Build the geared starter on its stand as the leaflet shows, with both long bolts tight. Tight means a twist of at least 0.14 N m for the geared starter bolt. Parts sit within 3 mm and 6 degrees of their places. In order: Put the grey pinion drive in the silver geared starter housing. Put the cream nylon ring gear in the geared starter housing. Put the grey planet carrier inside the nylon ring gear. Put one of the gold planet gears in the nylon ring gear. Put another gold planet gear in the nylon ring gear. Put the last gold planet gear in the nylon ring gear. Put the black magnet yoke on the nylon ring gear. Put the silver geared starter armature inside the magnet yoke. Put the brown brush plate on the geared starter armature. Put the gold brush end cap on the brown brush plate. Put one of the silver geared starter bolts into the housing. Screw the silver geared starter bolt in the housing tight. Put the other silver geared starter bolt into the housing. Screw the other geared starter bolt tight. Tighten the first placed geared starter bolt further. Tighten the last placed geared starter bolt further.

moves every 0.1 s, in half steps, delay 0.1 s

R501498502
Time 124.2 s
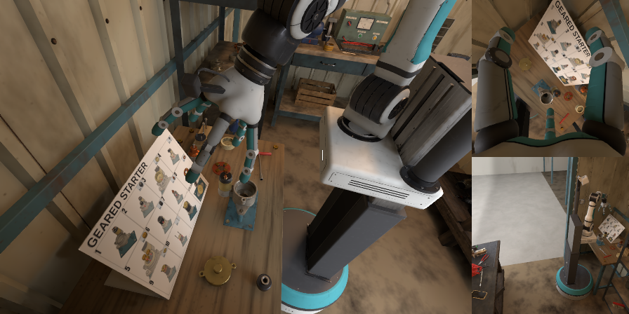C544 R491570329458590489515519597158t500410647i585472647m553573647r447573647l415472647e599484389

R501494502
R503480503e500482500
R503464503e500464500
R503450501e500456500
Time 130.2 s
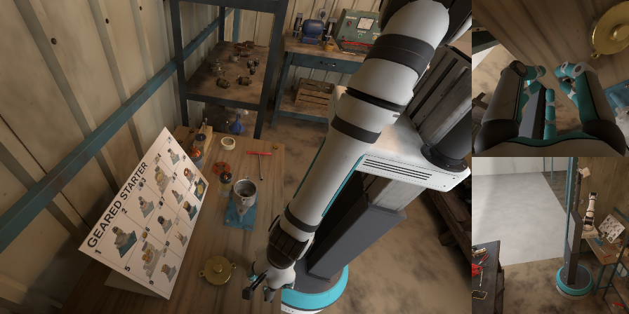C544 R534663301500600500518500598036t500474647i524492646m515521646r485521647l476492646e560507335

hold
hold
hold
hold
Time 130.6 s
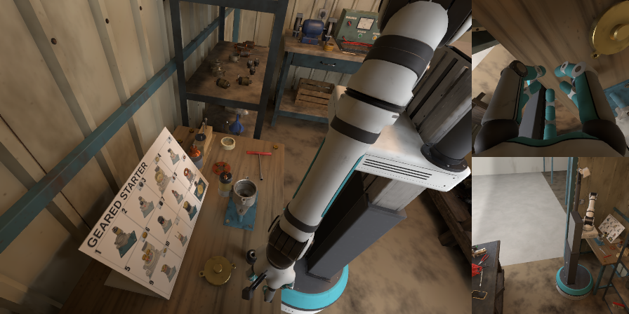C544 R534663301500600500518500598036t500474647i524492646m515521646r485521647l476492646e560507335

R493486525
R482476551
R471476572
R468486580
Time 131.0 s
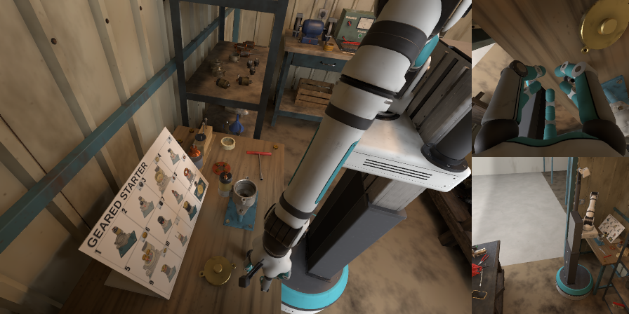C544 R531660308500600500518500598036t500474647i524492646m515521646r485521647l476492646e559504338

R477508561
R488526535
R497522514
R500506504
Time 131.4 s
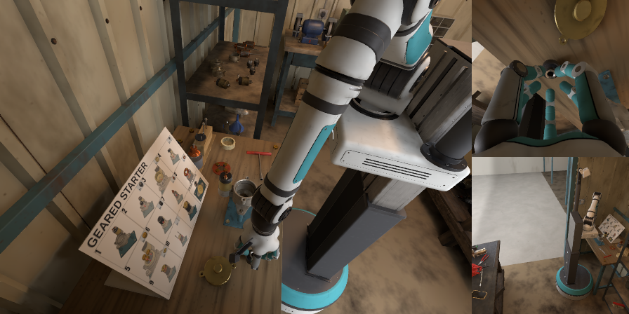C544 R526662319501600500518500598036t500474647i524492646m515521646r485521647l476492646e553504344

hold
hold
hold
R503512501
R502524499
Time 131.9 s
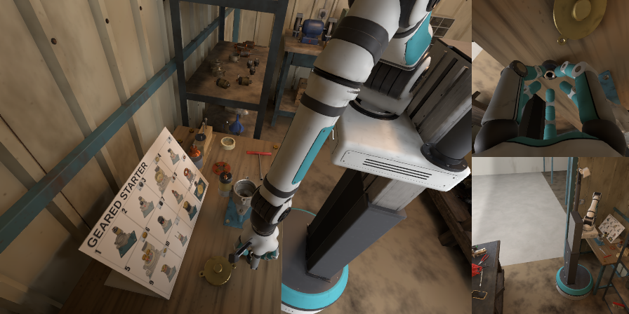C544 R526663319500600500518500598036t500474647i524492646m515521646r485521647l476492646e553504344

R502526499
R500520500
R501512502
hold
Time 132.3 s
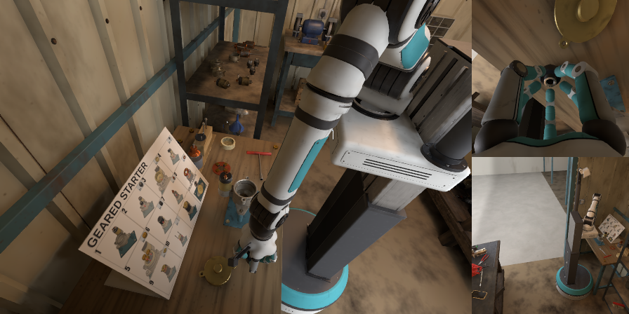C544 R526668319500600500518500598036t500474647i524492646m515521646r485521647l476492646e551509342

hold
hold
Rt500504500i498501500m498498500r502497500l502501500
Rt500505500i496501500m498497500r503496500l504501500
Rt500505500r503496500
